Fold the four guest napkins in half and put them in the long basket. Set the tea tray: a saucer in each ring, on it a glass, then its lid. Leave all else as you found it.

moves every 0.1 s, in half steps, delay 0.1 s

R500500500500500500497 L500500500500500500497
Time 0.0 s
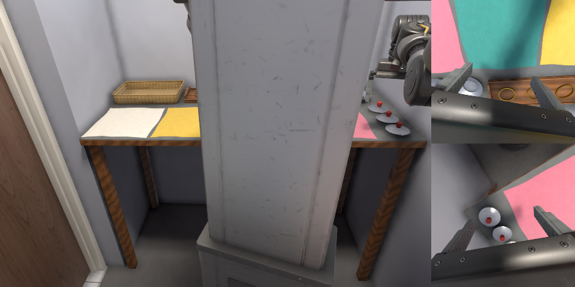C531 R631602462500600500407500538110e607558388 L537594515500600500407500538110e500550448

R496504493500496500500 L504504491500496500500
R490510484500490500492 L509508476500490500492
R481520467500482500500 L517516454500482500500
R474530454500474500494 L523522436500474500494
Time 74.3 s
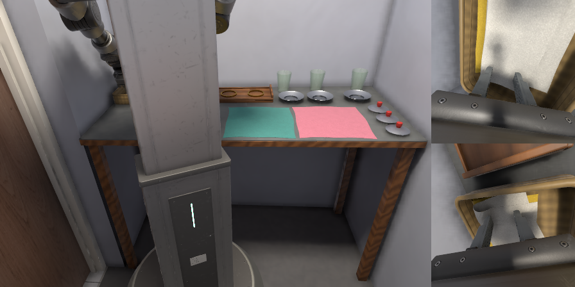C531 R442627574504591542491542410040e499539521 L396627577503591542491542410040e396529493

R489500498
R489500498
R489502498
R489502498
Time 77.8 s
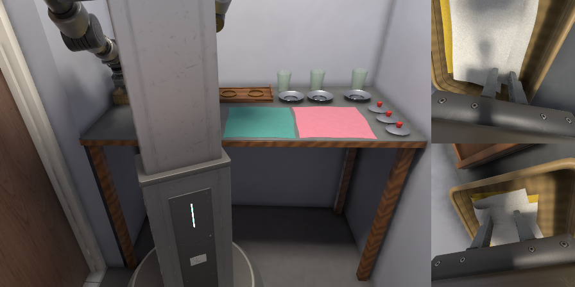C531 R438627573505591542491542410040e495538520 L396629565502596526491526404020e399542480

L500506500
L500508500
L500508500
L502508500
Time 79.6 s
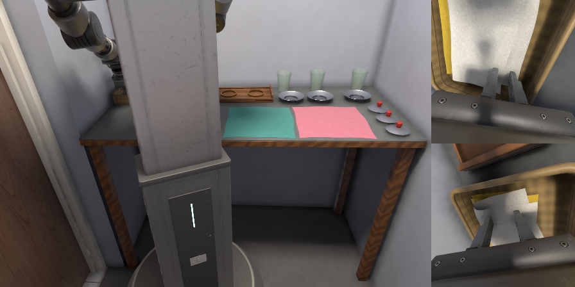C531 R440627573504591542491542410040e496539521 L396629565502596526491526404020e399541482

R507502505
R509502504 L500506498
hold
hold
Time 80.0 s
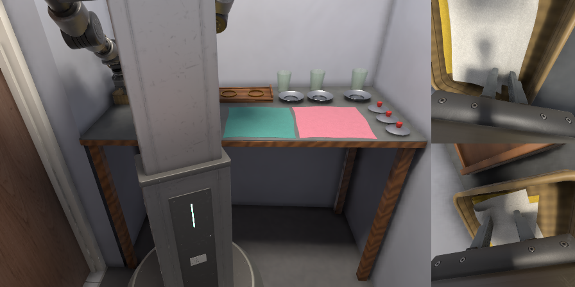C531 R441627573504591542491542410040e498539521 L396629565502596526491526404020e399541482

hold
R502500502
R505502503
R507502503
R507502503
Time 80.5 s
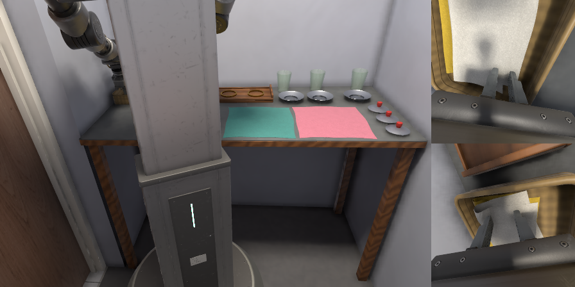C531 R442627574504591542491542410040e498539521 L396629565503596526491526404020e399541482

R509500502
R507500503
R507502503
R507502503
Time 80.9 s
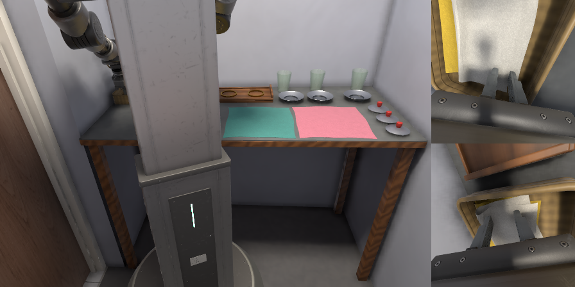C531 R443627574504591542491542410040e500539522 L396629565502596526491526404020e399541482

R507502503
R509502502
R507500503
hold
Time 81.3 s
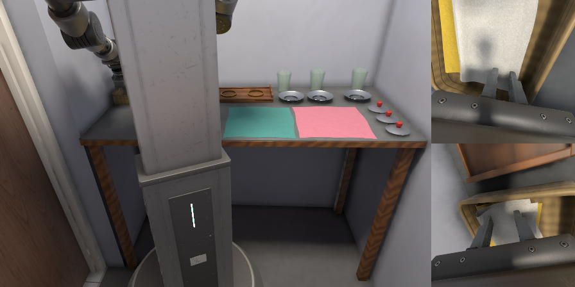C531 R445627574504591542491542410040e502540522 L396629565503596526491527404020e399541482

hold
hold
hold
R498490500 L500492498
R495476497 L500476498
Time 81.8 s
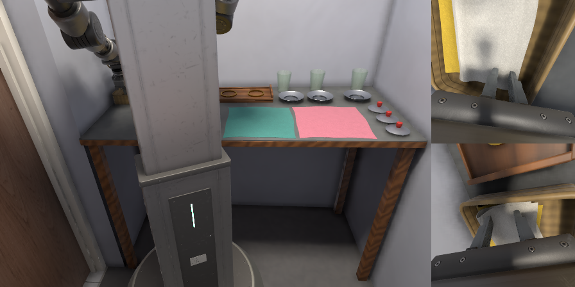C531 R445627574504591542491542410040e502540522 L396629565503596526491526404020e399541482

R493458495 L500452500
R490446490500500502503 L502436500500502500505
R492436479498502502500 L505426495
R492436463496506501510 L506424491500506500515
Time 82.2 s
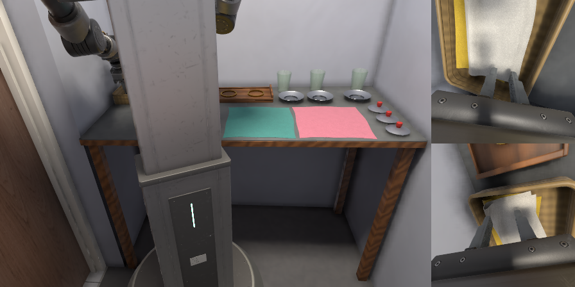C531 R443617572504591542491542410043e506540522 L396618565503596526490526404025e400546475

R496450442492512500500 L512442481500510500500
R500466422490516500510 L517462474498516500515
R507482409488518502500 L520482467498518498500
R511490406488520502508 L521488465498520500513e501520467
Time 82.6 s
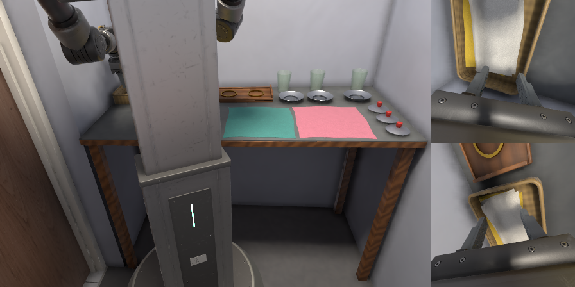C531 R443609562506593537484538409063e507545516 L399610561504597525483526405054e401549470

R513496405486520503500 L525496462498520500500e499520465
R513500405486520503506 L525498462496520501510e498518470
R515502405484522503500 L526502460494520501500e500514473
R516504411484522503500 L526502460492520502500e500512480
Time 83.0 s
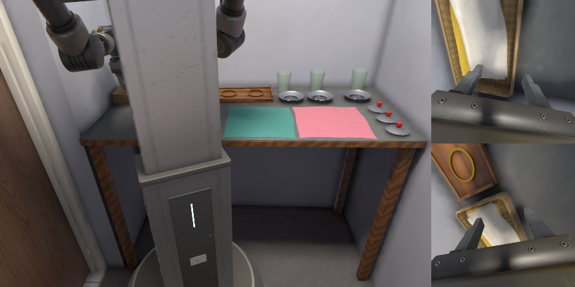C531 R446608544508596528471529409077e506555499 L403609554507597523471524408075e402553464

R512504440490516502500 L518502472494514501500e498506488
Le494500499
R501502494498502500503 L503502497498502500504
R506504470492508502500 L514506487494508501500
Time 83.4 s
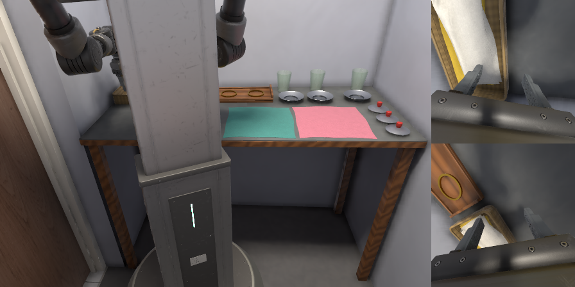C531 R448609534509597522462523410080e506560486 L406609549508598519463521410079e401554462

R512508440487514505500 L524508468491516504500
R512506440491514504500 L524506468493516504500e499502496
Le489498506
R501500494500502500500 Le481492516
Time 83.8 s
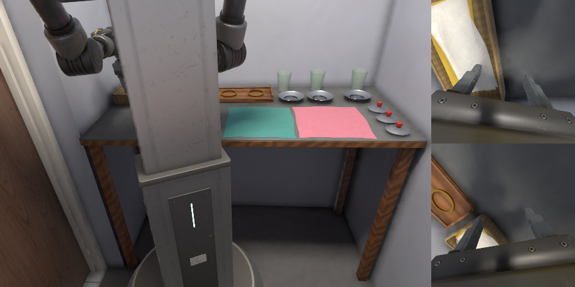C531 R449610525508599515455517412080e505562477 L410610545507599515455516412079e401555460

R499502504 Le481492516
Le479490519
R506504478495506503500 L510502488494506501500
R515508444489514506500 L527508464489514504500
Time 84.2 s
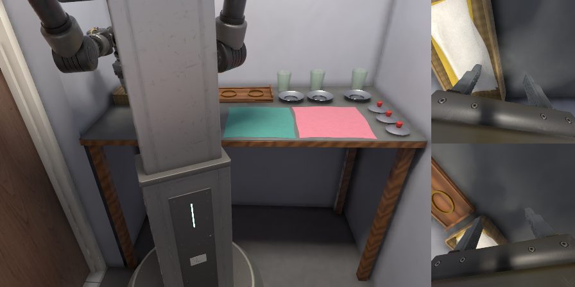C531 R449610525508599515455517412080e506562477 L410611545507599514455516412079e397554463

R520514420484522510500 L539512451484522510500
R522516420484522512500 L539514451484522512500
R517514435486520509500 L532514460486520509500e515498503
R514512452489514506500 L524512470489514506500e511498506
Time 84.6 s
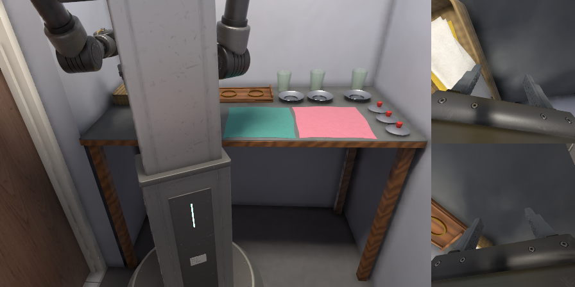C531 R453613511502600504443505418080e507563464 L416613536502600504443505418079e401554463

R506508470493508504500 L515508483493508504500
R503504485
L502500498498502500500
hold
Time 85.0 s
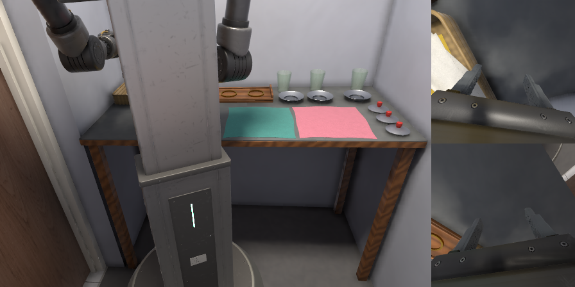C531 R454614506500600500439500421080e508564456 L419614533500600500439500421079e402554464

hold
hold
Le494494509
Le488488519
Le483484526
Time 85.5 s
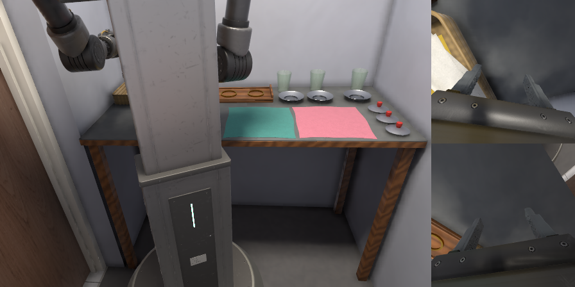C531 R454614506500600500439500421080e508564456 L419614533500600499438500421079e402553464

Le482484528
Le482484528
hold
hold
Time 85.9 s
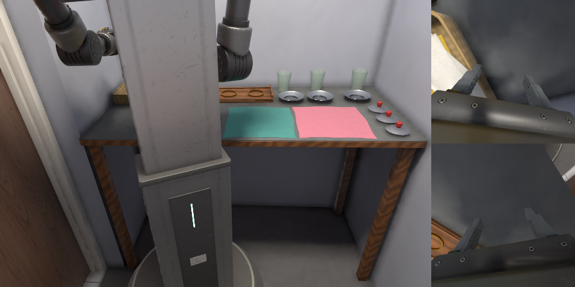C531 R454614506500600500439500421080e508563456 L419614533500600500438500421079e399550469

L500500500
hold
hold
B500500499
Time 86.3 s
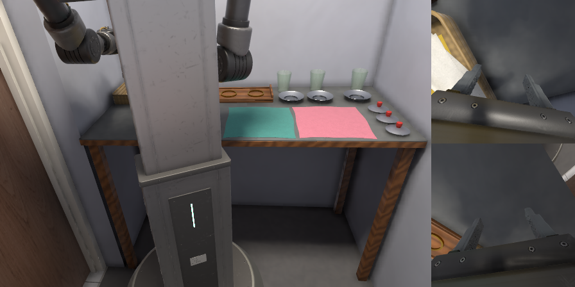C531 R454614506500600500439500421080e508563456 L419614533500600499438500421079e398550470

B500500494
B500500485
B500500474
R502500502500502500500 B500500464
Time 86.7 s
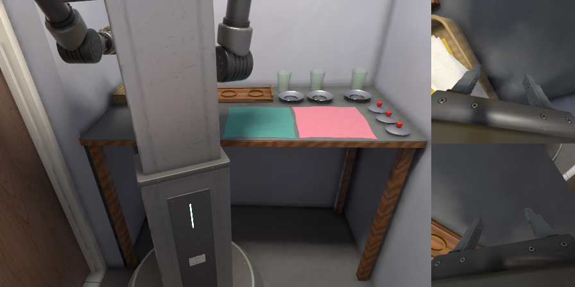C531 R456614506500600500437500422080e508563456 L421614534500600499436500423079e399550471

L504500501 B500500455
B500500446
B500500439
B500500432
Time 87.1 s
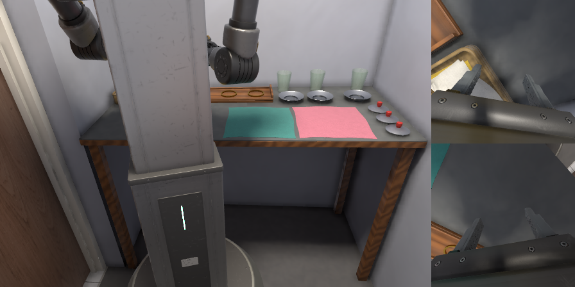C531 R470614507500600500425500434080e513563448 L440614540500600499425500434079e408549482

R502498500 B500500427
B500500420
L502500500 B500500418
B500500415
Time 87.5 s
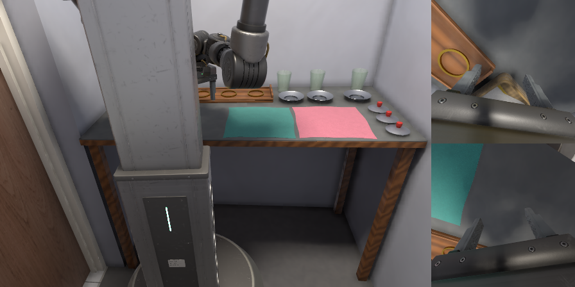C531 R486614505500600500414500449080e516563440 L463614543500600499414500449079e418549490

B500500415
R500500498 B500500414
B500500415
B500500417
